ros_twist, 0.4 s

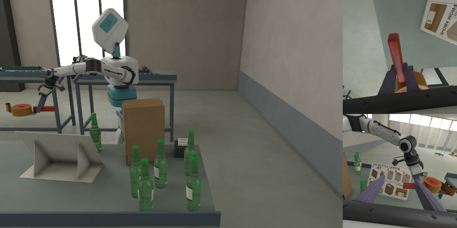R 425 64 1177, 37 90 -24, 92 -38 0, 88. L 613 177 1031, 42 -13 -90, 28 96 -1, 22. Base. Camera 485 1979 1592, -38 -86 -34, -92 40 1

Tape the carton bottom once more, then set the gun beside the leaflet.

right_twist: {linear: {x: 0.000, y: 0.000, z: 0.000}, angular: {x: 0.00, y: 0.00, z: 0.00}}
right_gripper: {position: 0.088}
left_twist: {linear: {x: 0.000, y: 0.002, z: -0.261}, angular: {x: 0.01, y: 0.00, z: -0.01}}
left_gripper: {position: 0.000}
cmd_vel: {linear: {x: 0.000, y: 0.000}, angular: {z: 0.000}}
